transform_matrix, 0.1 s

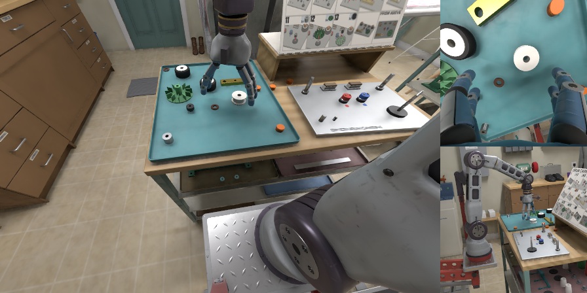R 695 93 54, 0 0 -100, -49 -87 0, 126, tips 18 -74 147, 18 73 147, -18 73 147, -18 -73 147. Base. Camera 318 179 317, 57 -9 -81, -16 -99 0
matrix: 0.869 -0.495 -0.004 0.695 -0.495 -0.869 -0.001 0.093 -0.004 0.003 -1.000 0.054; gripper: 0.126; thumb: 0.018 -0.074 0.147; index: 0.018 0.073 0.147; middle: -0.018 0.073 0.147; ring: -0.018 -0.073 0.147
base: 0.000 0.000 0.000

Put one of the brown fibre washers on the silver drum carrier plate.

matrix: 0.905 -0.425 -0.004 0.689 -0.425 -0.905 -0.001 0.108 -0.004 0.003 -1.000 0.049; gripper: 0.113; thumb: 0.018 -0.061 0.147; index: 0.018 0.065 0.147; middle: -0.018 0.065 0.147; ring: -0.018 -0.065 0.147
